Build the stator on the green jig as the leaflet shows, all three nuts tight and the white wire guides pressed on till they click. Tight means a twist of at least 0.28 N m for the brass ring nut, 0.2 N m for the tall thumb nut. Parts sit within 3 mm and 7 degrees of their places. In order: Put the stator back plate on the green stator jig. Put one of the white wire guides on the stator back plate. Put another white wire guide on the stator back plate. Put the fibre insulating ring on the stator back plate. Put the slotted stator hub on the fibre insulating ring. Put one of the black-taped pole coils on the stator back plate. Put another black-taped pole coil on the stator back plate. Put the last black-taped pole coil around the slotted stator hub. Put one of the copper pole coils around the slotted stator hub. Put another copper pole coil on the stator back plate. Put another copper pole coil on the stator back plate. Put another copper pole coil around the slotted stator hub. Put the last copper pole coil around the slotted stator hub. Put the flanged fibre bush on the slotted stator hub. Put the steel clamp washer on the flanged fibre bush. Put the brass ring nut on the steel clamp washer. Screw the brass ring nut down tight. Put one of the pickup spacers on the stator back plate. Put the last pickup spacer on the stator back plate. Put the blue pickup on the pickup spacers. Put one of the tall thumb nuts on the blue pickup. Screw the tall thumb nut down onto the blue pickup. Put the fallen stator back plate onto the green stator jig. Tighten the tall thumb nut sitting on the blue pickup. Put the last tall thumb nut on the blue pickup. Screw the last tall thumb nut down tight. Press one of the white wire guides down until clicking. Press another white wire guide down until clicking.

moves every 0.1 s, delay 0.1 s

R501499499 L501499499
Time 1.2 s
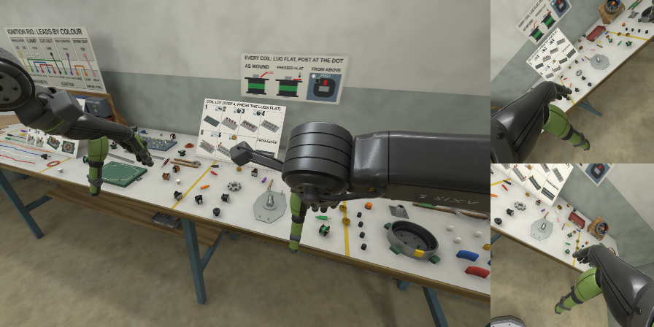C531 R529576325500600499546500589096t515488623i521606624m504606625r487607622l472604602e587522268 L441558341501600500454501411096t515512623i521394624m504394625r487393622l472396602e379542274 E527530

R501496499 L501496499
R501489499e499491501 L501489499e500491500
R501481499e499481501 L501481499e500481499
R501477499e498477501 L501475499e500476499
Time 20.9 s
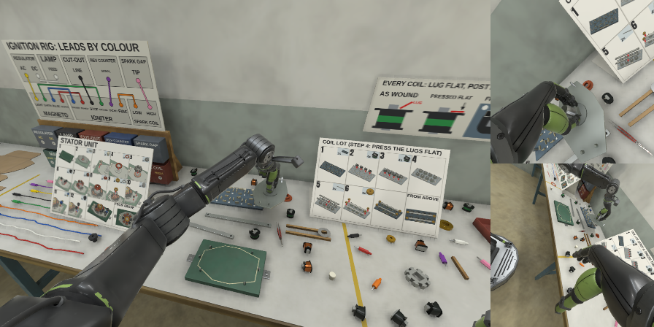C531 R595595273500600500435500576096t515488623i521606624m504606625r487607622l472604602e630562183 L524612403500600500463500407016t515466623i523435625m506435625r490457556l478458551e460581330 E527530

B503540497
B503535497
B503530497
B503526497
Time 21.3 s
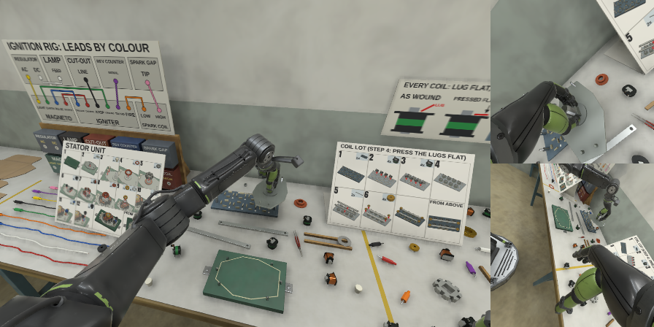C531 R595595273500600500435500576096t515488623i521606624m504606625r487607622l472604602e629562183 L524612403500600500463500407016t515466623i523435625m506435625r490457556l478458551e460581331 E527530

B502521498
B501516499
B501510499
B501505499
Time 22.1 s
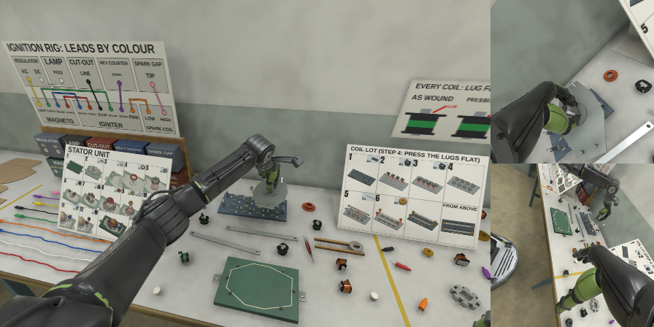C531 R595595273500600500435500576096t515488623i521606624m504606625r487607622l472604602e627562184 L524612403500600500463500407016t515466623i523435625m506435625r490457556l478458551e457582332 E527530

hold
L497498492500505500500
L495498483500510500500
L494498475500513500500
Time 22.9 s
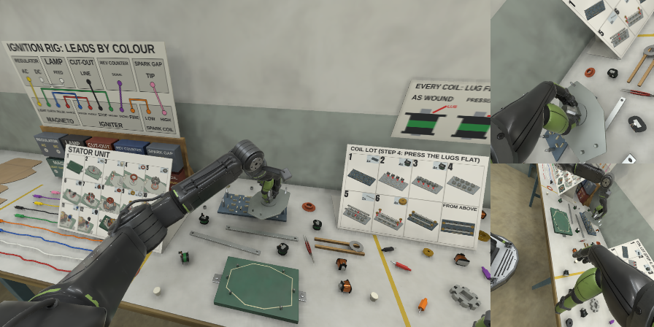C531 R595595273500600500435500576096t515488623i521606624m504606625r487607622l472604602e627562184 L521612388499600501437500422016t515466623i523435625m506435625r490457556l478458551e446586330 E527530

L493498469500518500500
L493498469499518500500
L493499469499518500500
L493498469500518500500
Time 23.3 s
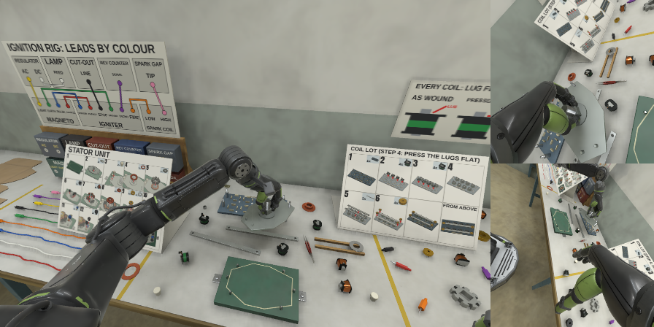C531 R595595273500600500435500576096t515488623i521606624m504606625r487607622l472604602e627562184 L518612375500600501418501442016t515466623i523435625m506435625r490457556l478458551e436588327 E527530

L493498469500518499500
L493498469499518499500
L492498470500518500500
L493499470500518500500t501477491i500512497
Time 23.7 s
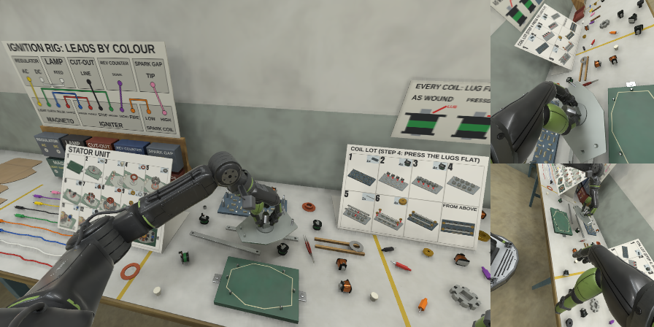C531 R595595273500600500435500576096t515488623i521606624m504606625r487607622l472604602e628562184 L515612361501600502406501467016t515466623i523435625m506435625r490457556l478458551e428589325 E527530

L493499469499518500500e487497496
L493500469499518500500
L493501470500518499500
L493505471500518499500
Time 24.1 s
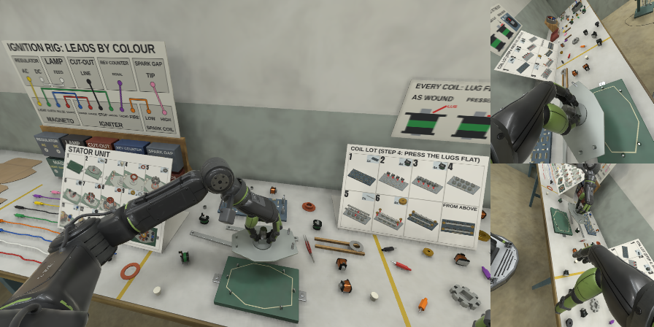C531 R595595273500600500435500576096t515488623i521606624m504606625r487607622l472604602e628562185 L512612348501600502400501495017t514466623i525436625m506435625r490457556l478458551e422588322 E527530

L494511473500517500500
L496522481500515500500
L497531489499511500500t503476491m499513495
L498533495499506500500
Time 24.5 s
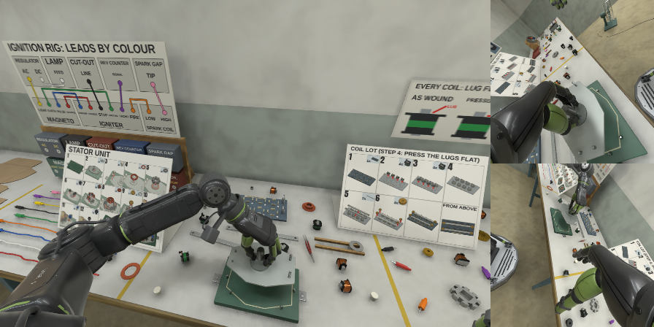C531 R595595273500600500435500576096t515488623i521606624m504606625r487607622l472604602e628562185 L510620338502600502402501519017t514466623i525436625m506435625r490457556l478458551e419590320 E527530

L499529498
L499516499
L499503500
hold
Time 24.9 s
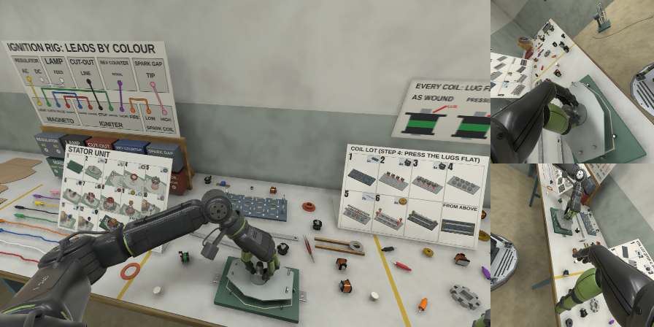C531 R595595273500600500435500576096t515488623i521606624m504606625r487607622l472604602e628562185 L510631338502600501402501522017t515466624i525435625m506435625r490457556l478458551e418595317 E527530

hold
hold
L500498499
hold
Lt504476490i498511496
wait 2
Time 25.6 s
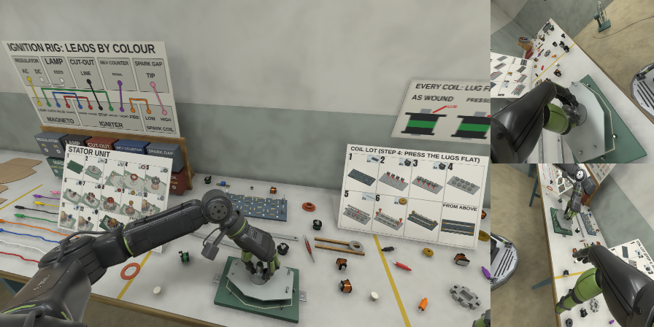C531 R595595273500600500435500576096t515488623i521606624m504606625r487607622l472604602e628562185 L510631338501600502402501522017t515466624i525435625m506435625r490457556l478458551e418595317 E527530

L499499496500497498500
L498501492500494497500
L498502494
L499503497
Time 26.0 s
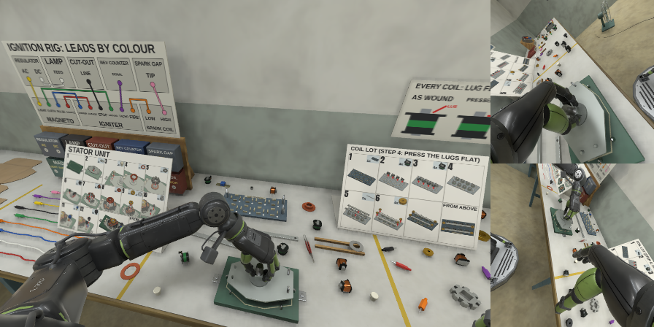C531 R595595273500600500435500576096t515488623i521606624m504606625r487607622l472604602e628562185 L510631336504600502402503517016t516466624i524435625m506435625r490457556l478458551e416595315 E527530

L499503499
L499502499
L500502500
L500503499
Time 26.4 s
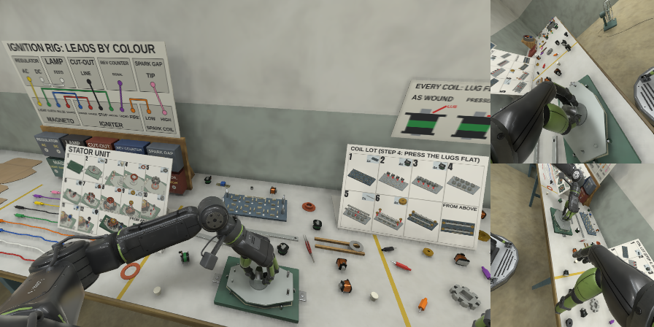C531 R595595273500600500435500576096t515488623i521606624m504606625r487607622l472604602e628562185 L510633336504600502401504517016t516466624i524435625m506435625r490457556l478458551e415595315 E527530

L499502499
hold
hold
hold
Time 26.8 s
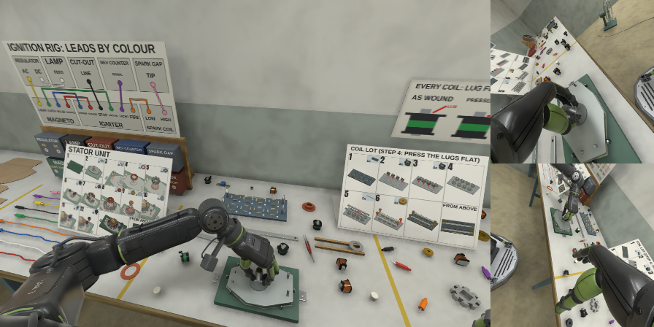C531 R595595273500600500435500576096t515488623i521606624m504606625r487607622l472604602e628562185 L510634336504600502401504517016t515466624i524435625m506435625r490457556l478458551e416596314 E527530

L499501499
L499503499i498512496
L499503499
L500501499t503482493i498509497m500510496
Lt501494498i500503499m500503499
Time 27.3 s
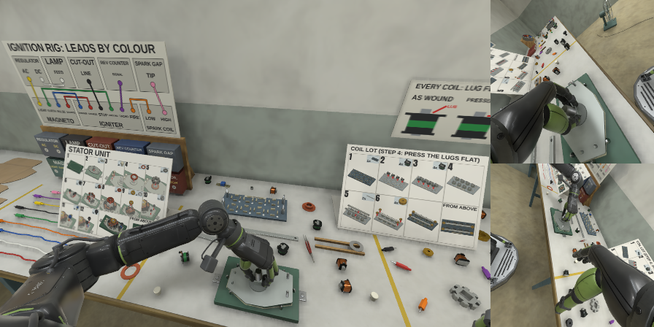C531 R595595273500600500435500576096t515488623i521606624m504606625r487607622l472604602e628562185 L510636336504600502401504517017t515467624i524436625m506435625r490457556l478458551e416596314 E527530

Lt500501500i501499500m500499500
Lt500502500i501496500m500496500
Lt500502500i500496500m500496500
hold
Li500501500m500501500
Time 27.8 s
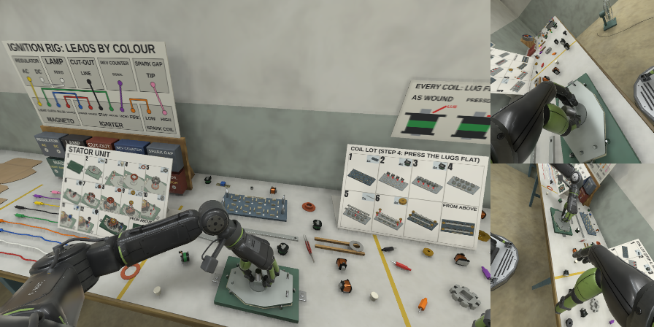C531 R595595273500600500435500576096t515488623i521606624m504606625r487607622l472604602e628562185 L510636336504600501401504517023t515470624i525432625m506432625r490457556l478458551e416596314 E527530

Lt500503500m500501500r500502502l500501502
Lt500504500i500501500r500501504l501503503
Li499499501r500503504l501502505
Lr500501506
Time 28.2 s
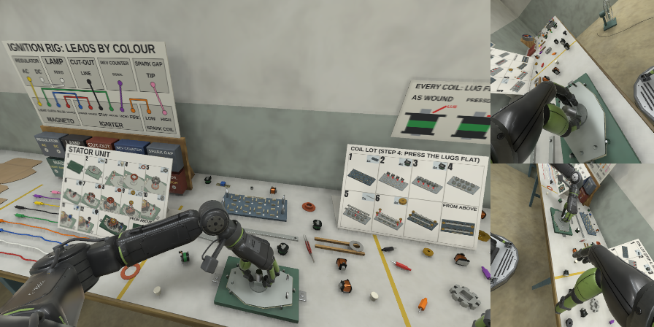C531 R595595273500600500435500576096t515488623i521606624m504606625r487607622l472604602e628562185 L510636336504600502401504517025t515473624i524433625m506432625r490458558l478460553e416596314 E527530

Lr500500504l500501503
Lr500499503l500500502
Lt500501501r500500502l500500502 E498501
Lr500500502 E481509
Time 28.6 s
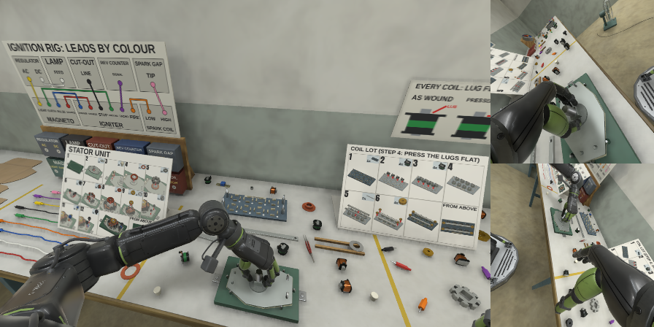C531 R595595273500600500435500576096t515488623i521606624m504606625r487607622l472604602e628562185 L510636336504600502401504517028t515474624i524432626m506432625r490459564l478461558e416596314 E527530

E454523
Lr500501501 E429536
E421540
E436531
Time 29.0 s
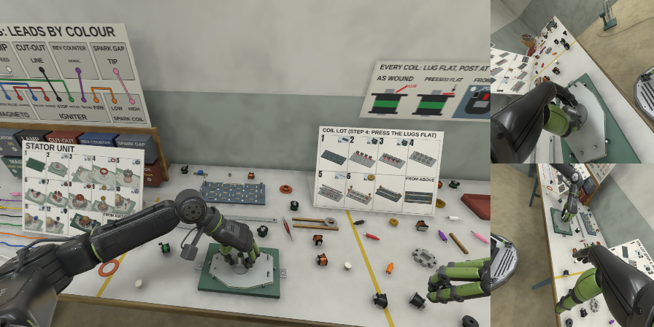C535 R587593288500600500424500565096t515488623i521606624m504606625r487607622l472604602e633560206 L493634337504600502400504501029t514475625i524432626m506432625r490459566l478461559e403595300 E518535

hold
hold
Ll500500501
hold
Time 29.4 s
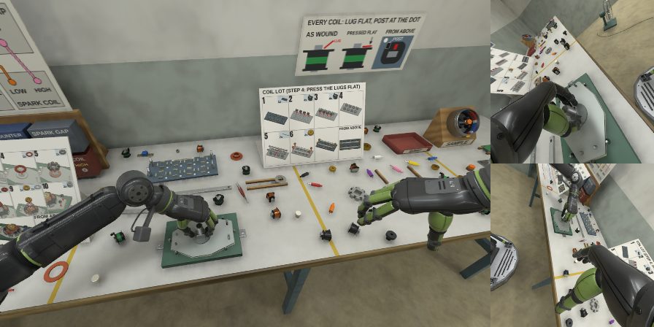C541 R572591306500600500412500547096t515488623i521606624m504606625r487607622l472604602e634558236 L469632333503600503402504480029t514475625i524432626m506432625r490460566l478461559e390592279 E506541

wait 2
Ll501500500
L500496499
L499490499
L499483499
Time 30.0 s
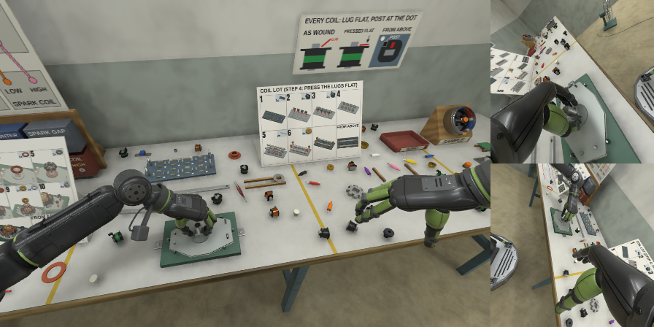C541 R571591307500600500411500546096t515488623i521606624m504606625r487607622l472604602e634558237 L469631333503600503402504479029t515475625i524432626m506432625r490460566l479461560e389592278 E506541

L500476499
L496469498
L488462495500499500500
L476466489t500504500i500496500m500496501
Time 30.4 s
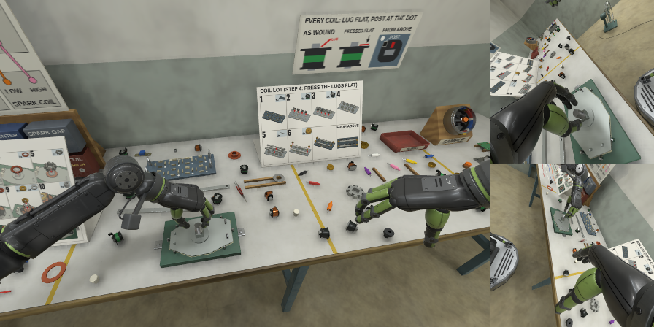C541 R571591307500600500411500546096t515488623i521606624m504606625r487607622l472604602e634558237 L467619333503600503402504479029t515475625i524432626m506432625r490460566l479461560e388589280 E506541

L464480483499499501500
L457492480499499501500m500497500
L454496479499499500500
L455499480499499500500
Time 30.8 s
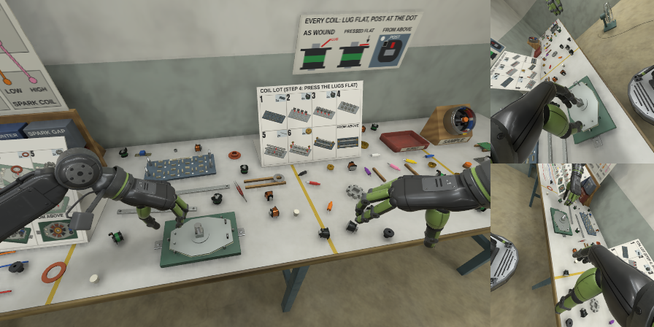C541 R571591307500600500411500546096t515488623i521606624m504606625r487607622l472604602e635558237 L452612326502600503403503477036t514479625i524428626m506428625r490460566l479461560e378578270 E506541

L456500480499499501500
L456500479499499501500
L456499479499499500500e495430470
L455499480499499500500
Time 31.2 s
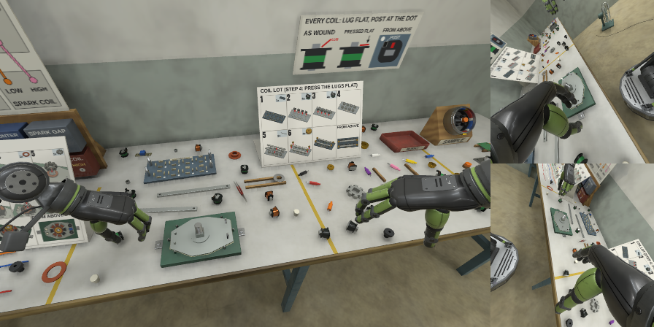C541 R572591307500600500411500546096t515488623i521606624m504606625r487607622l472604602e635558237 L432612317501600501403501476036t514479625i524428626m506428625r490460566l479461560e369554253 E506541

L454501480499498501500
L458510481
L464521483
L474528488499499500500
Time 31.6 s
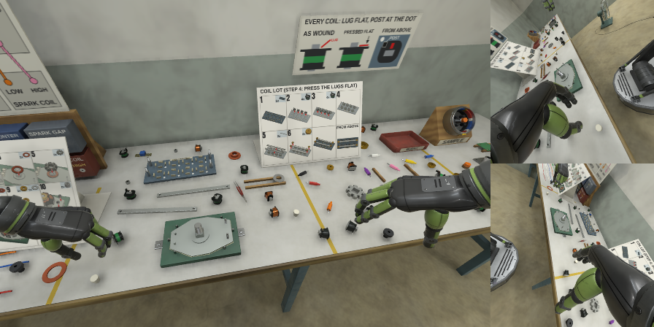C541 R571591307500600500411500546096t515488623i521606624m504606625r487607622l472604602e635558237 L413615309501600501404501473036t514479625i524428626m506428625r490460566l479461560e370534243 E506541

L486530494
L496522497
L500509498
L500501500500500501500
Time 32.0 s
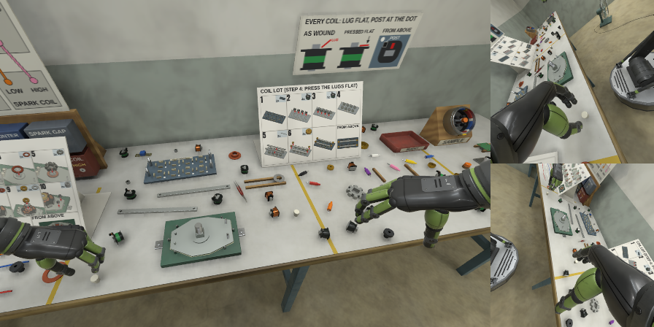C541 R572591307500600500411500546096t515488623i521606624m504606625r487607622l472604602e635558237 L408626306501600500404501472036t514479625i524428626m506428625r490460566l479461560e369537243 E506541

L501499500
hold
hold
hold
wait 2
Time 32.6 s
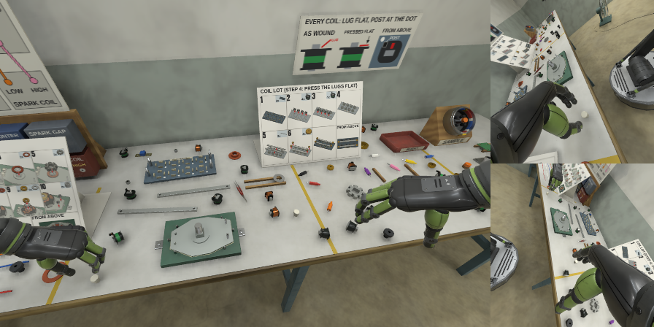C541 R572591307500600500411500546096t515488623i521606624m504606625r487607622l472604602e635558237 L407626306500600500404500472036t514479625i524428626m506428625r490460566l479461560e369537243 E506541

L501499500
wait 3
L502509497
L504519495
L503522496
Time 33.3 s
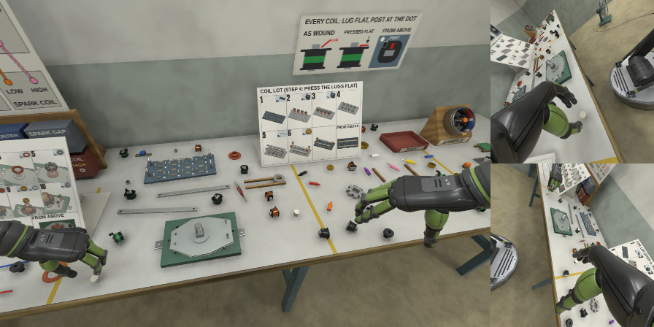C541 R572591307500600500411500546096t515488623i521606624m504606625r487607622l472604602e635558237 L408629306500600500404500472036t514479625i524428626m506428625r490460566l479461560e369537244 E506541

L501520498
L500514500
L500508500
L501503499
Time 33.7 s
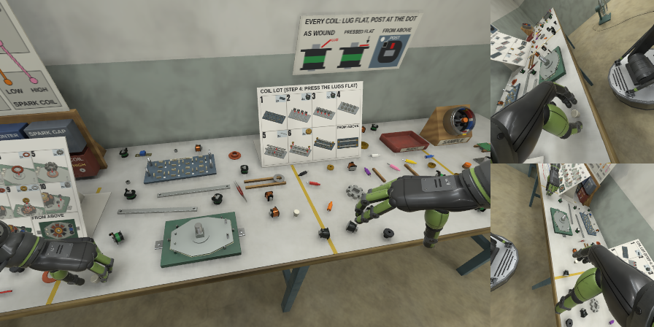C541 R572591307500600500411500546096t515488623i521606624m504606625r487607622l472604602e635558237 L408637305500600500404500472036t514479625i524428626m506428625r490460566l479461560e369542246 E506541

hold
hold
L500499500t501493500i500506500m500505500
hold
Lt500493500i500506500m500505500
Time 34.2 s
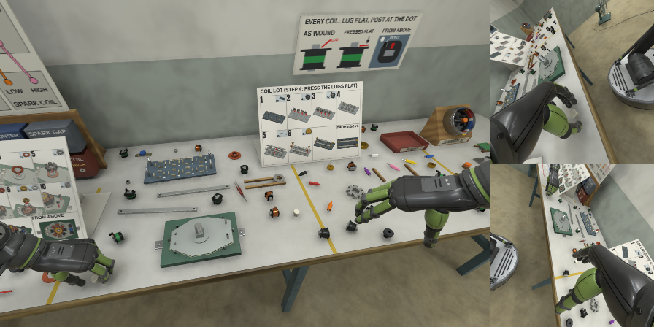C541 R572591307500600500411500546096t515488623i521606624m504606625r487607622l472604602e635558237 L409638305500600500404500472034t515477625i524429626m506429625r490460566l479461560e368543246 E506541

Lt500494500i500506500m500505500
Lt500495500i500506500m500505500
Lt500494500i500506500m500505500
Lt500494500i500506500m500505500
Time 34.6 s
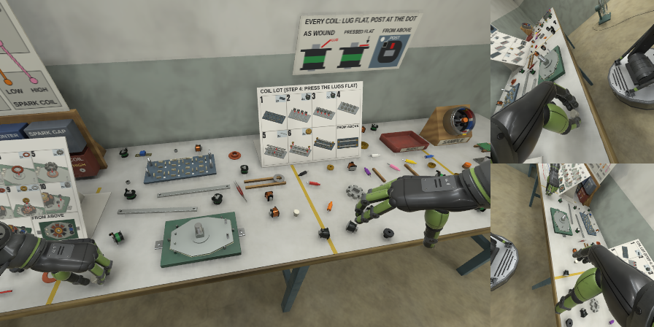C541 R572591307500600500411500546096t515488623i521606624m504606625r487607622l472604602e635558237 L409638305500600500404500472017t515469625i524438626m506436625r490460566l479461560e368543246 E506541

Lt500499500i500506500m501500500
Li500506499m500500499
Li500507499
Lt500491498i499502499m499504499
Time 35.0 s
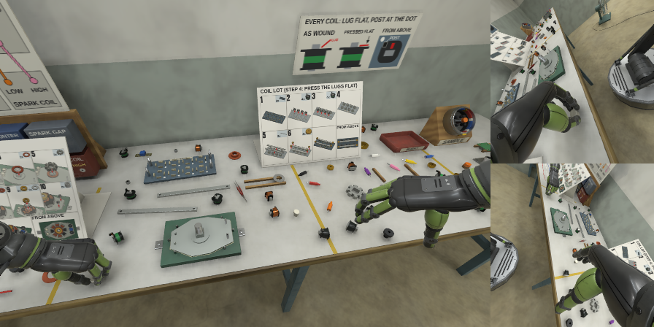C541 R572591307500600500411500546096t515488623i521606624m504606625r487607622l472604602e635558237 L409638305500600500404500472012t515467625i524444626m507437625r490460566l479461560e368543246 E506541

Lt501485496i499502499m500506499r500500497l500500498
Lt501488497i499502499l501500497
Lt500490497i499505498m500507497r500500497
L500495500m499508497r500500497l501499497
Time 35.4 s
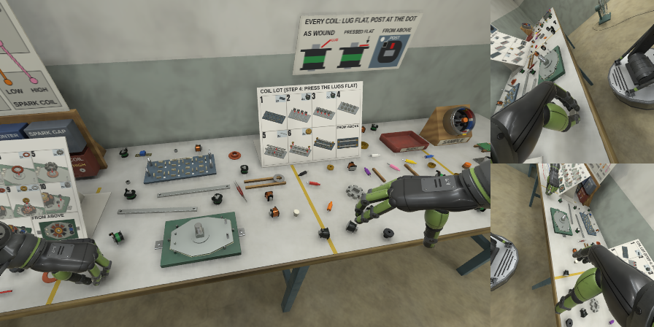C541 R572591307500600500411500546096t515488623i521606624m504606625r487607622l472604602e635558237 L409638305500600500404500472007t516464625i524446625m506437626r490460564l479461558e368543246 E506541

L500490500t500490497r500500497
L501482500m500508497r500500497l500500498
L501474500t500489496r500500497l500500498
L500470499l500500498
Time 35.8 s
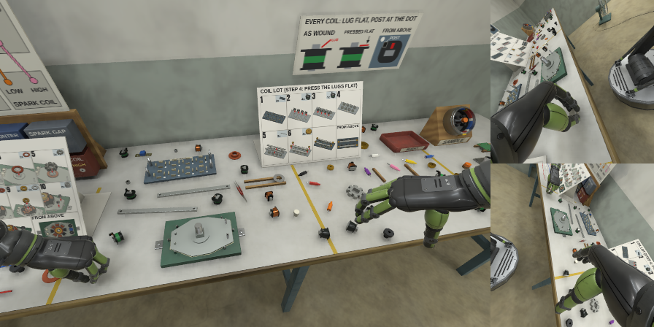C541 R572591307500600500411500546096t515488623i521606624m504606625r487607622l472604602e635558237 L409633305500600500404500472007t515464625i523447625m506438626r490460560l479460555e369540245 E506541

L500472500t500488496r500499498l500499498
L500483500
Lm499509496l500499499
Lr499499499l500499499
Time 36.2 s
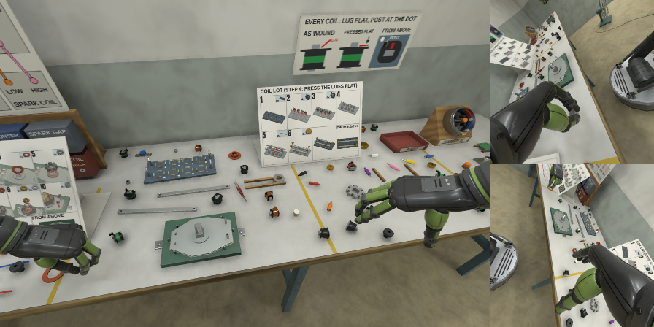C541 R571591307500600500411500546096t515488623i521606624m504606625r487607622l472604602e635558237 L408623305500600500404500472007t515464624i523447625m506438626r491460558l479460552e370534242 E506541

Lt500487496
L501497500r500499499l500499499
L502485500500501500500m500509496r500498499
L505473502
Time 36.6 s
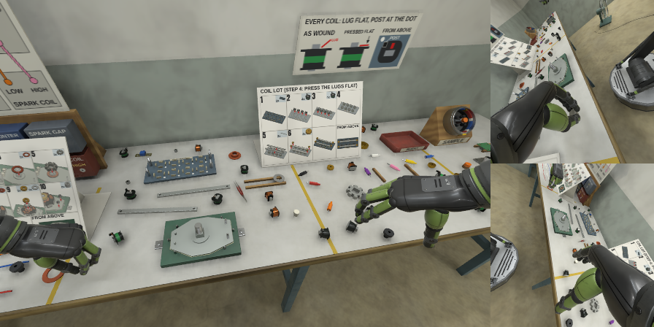C541 R572591307500600500411500546096t515488623i521606624m504606625r487607622l472604602e635558237 L409622305500600500404500472006t516464624i523447625m505438625r490459557l478459551e370534241 E506541

L518468508500502500500m500510496
L532470516500503500500e500502512
L542482521500503500500t499487496e497519524
L548493523499503500500
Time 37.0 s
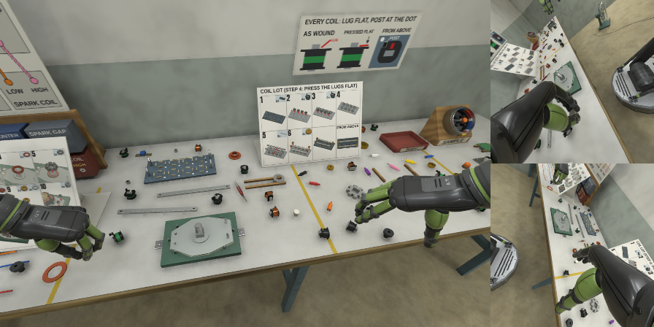C541 R572591307500600500411500546096t515488623i521606624m504606625r487607622l472604602e635558238 L416610309500600500403500475006t516464625i523447625m506438625r490457556l478458551e370532242 E506541

L546498522500503500500
L543499521e504586532
L543502522501502499500e517583539
L547506524
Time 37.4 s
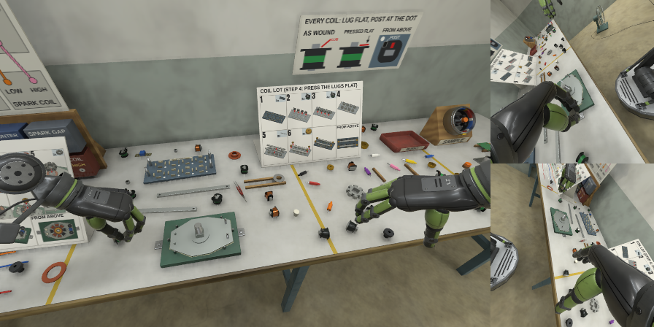C541 R571591307500600500411500546096t515488623i521606624m504606625r487607622l472604602e635558237 L436608318500600499402500480006t515464625i523448625m506438625r490457556l478458551e369560256 E506541

L538520518500502500500
L524536510500502501500
L511541503501502500500
L503536499
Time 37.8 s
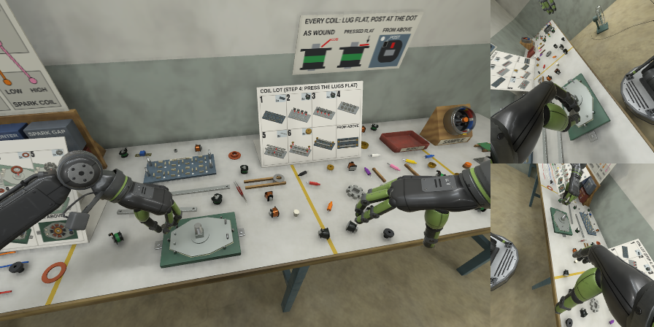C541 R571591307500600500411500546096t515488623i521606624m504606625r487607622l472604602e634558237 L452618326500600499402499483006t515464625i523448625m506438625r490457556l478458551e380583270 E506541

L499523498t498487495i499502499m500510495
L499509498
hold
hold
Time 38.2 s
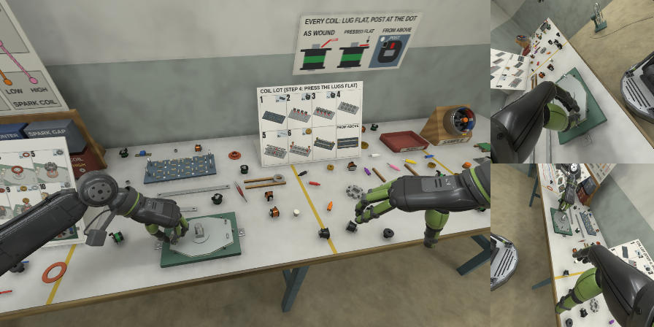C541 R572591307500600500411500546096t515488623i521606624m504606625r487607622l472604602e635558237 L453629326500600500401500484006t515464624i523448624m506438625r490457556l478458551e381587268 E506541

hold
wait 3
L499499499
hold
hold
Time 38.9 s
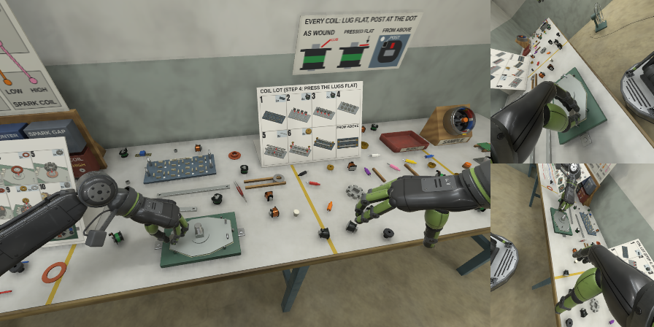C541 R571591307500600500411500546096t515488623i521606624m504606625r487607622l472604602e634558237 L452629326500600500401500484006t514464624i523448624m506438625r490457556l478458551e381587268 E506541

L501500498501500501500
L502501497501500503500
L501502498m500511495
hold
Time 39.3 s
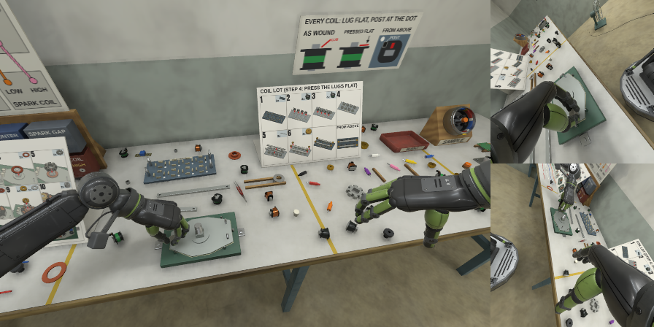C541 R571591307500600500411500546096t515488623i521606624m504606625r487607622l472604602e635558237 L453629326498600501401498484006t514464624i523448624m506438625r490457556l478458551e381587268 E506541

L500501499
L500502499
L500504499
L500504499i500501500m499512495
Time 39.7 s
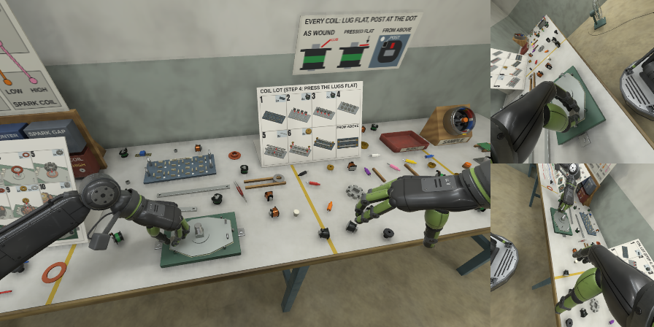C541 R571591307500600500411500546096t515488623i521606624m504606625r487607622l472604602e635558237 L453630326498600501401498484006t514464624i523448624m506438625r490457556l478458551e381587268 E506541

L500503499
hold
hold
hold
L499500499t500480493i499505498m500515493
